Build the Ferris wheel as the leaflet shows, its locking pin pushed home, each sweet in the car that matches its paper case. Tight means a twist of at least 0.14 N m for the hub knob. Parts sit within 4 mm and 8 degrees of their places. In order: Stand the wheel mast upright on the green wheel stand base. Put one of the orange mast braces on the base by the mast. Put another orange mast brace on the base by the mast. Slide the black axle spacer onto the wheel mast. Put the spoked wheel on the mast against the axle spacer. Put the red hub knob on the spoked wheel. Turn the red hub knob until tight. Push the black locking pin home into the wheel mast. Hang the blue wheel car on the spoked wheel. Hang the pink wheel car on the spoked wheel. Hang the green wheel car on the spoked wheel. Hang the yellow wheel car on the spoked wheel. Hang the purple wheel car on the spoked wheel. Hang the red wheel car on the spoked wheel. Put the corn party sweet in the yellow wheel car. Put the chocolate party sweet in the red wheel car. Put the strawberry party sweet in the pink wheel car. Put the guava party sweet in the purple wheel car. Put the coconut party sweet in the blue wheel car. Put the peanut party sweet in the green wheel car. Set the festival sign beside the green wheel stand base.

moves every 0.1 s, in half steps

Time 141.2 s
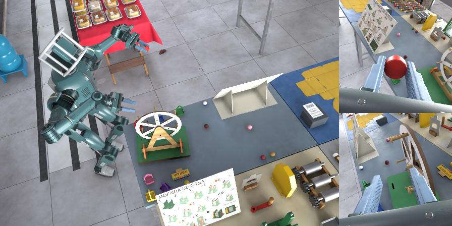C553 R422815502591542498498500400046e324789445 L438791598585542468464500407032e387812676

hold
hold
hold
L500500498
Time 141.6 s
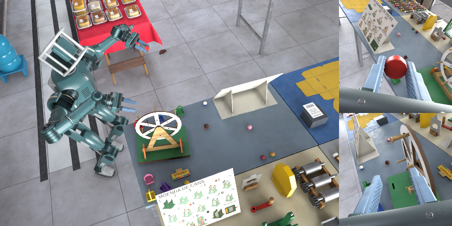C553 R422815502591542498498500400046e324789445 L438791598585542468464500407032e387812676

L500506494496500506500
L502514486488498516500
L503524474481498526500
L503534462475498537500
